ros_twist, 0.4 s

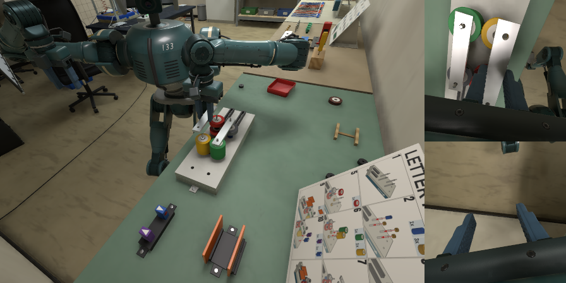R 289 -265 242, 0 1 -100, -1 100 1, 62. L 345 219 164, 0 0 -100, -30 -95 0, 25. Base. Camera 844 310 542, -71 -10 -70, -10 99 -5

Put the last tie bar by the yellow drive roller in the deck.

right_twist: {linear: {x: 0.000, y: 0.000, z: 0.000}, angular: {x: 0.00, y: 0.00, z: 0.00}}
right_gripper: {position: 0.062}
left_twist: {linear: {x: 0.007, y: -0.034, z: -0.009}, angular: {x: 0.01, y: 0.01, z: -0.09}}
left_gripper: {position: 0.000}
cmd_vel: {linear: {x: 0.000, y: 0.000}, angular: {z: 0.000}}
